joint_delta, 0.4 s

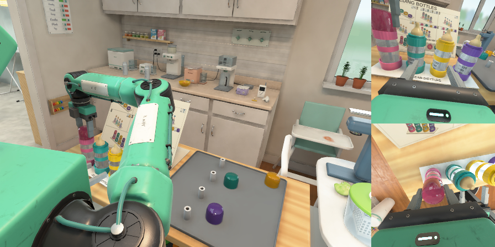R joints 104 -8 -99 62 -73 87 -87, 610 164 155, 0 0 -100, -41 -91 0, 55. L joints 37 42 -78 138 146 65 76, 481 57 75, 91 -40 -10, -40 -91 -1, 77. Torso joints 618. Base. Camera -109 -344 585, 90 13 -42, 17 -98 6

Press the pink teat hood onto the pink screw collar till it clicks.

R496499498499498497500490 L500500500499500499500500 B500500500
